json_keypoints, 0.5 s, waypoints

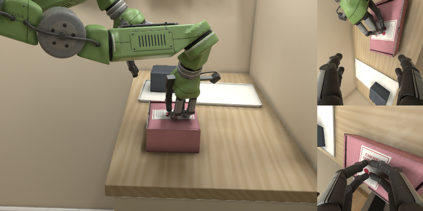R 529 -97 79, 2 50 -87, -3 -87 -50, 1, tips 18 -11 146, 18 6 145, -18 8 145, -18 -11 146. L 498 13 208, 61 -21 -77, -72 26 -64, 126, tips 19 74 147, 18 -74 147, -18 -74 147, -18 74 147. Base. Camera 119 -1111 481, 31 89 -34, 95 -32 3
{"right": {"points": [525.8, -156.8, 182.9, 528.9, -88.0, 84.0, 528.4, -106.4, 73.5], "thumb": [18.4, -11.2, 146.4], "index": [18.4, 6.0, 144.5], "middle": [-18.4, 7.8, 144.6], "ring": [-18.4, -10.8, 146.4]}, "left": {"points": [424.8, 38.5, 300.3, 444.9, 31.6, 161.4, 550.4, -5.8, 255.4], "thumb": [18.7, 74.3, 146.9], "index": [18.4, -74.1, 147.0], "middle": [-18.4, -74.1, 146.7], "ring": [-18.4, 73.7, 146.6]}, "base": [0.0, 0.0, 0.000]}

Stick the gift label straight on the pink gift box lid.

{"right": {"points": [517.3, -130.2, 192.3, 519.6, -58.3, 95.2, 518.9, -82.4, 81.4], "thumb": [18.4, -11.2, 146.1], "index": [18.4, 11.9, 146.6], "middle": [-18.4, 11.1, 146.9], "ring": [-18.4, -10.9, 146.4]}, "left": {"points": [426.3, 38.9, 299.1, 446.3, 32.0, 160.2, 551.9, -5.3, 254.0], "thumb": [18.7, 74.5, 146.8]}, "base": [0.1, 0.1, 0.000]}
